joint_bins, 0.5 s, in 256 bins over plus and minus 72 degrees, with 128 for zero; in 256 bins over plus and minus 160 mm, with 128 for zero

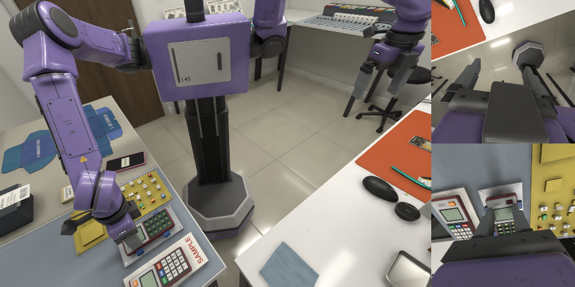R joints 124 13 14 86 138 49 67, 554 -237 38, 1 0 -100, -87 -49 0, 40. L joints 157 -14 -53 117 51 -74 -43, 344 473 258, 0 0 -100, 0 -100 0, 94. Torso joints 779. Base. Camera 807 -6 559, -74 3 -67, 11 99 -7

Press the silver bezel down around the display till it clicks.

132 128 128 130 127 131 127 108 128 128 128 128 128 128 128 255 127 128 128 128
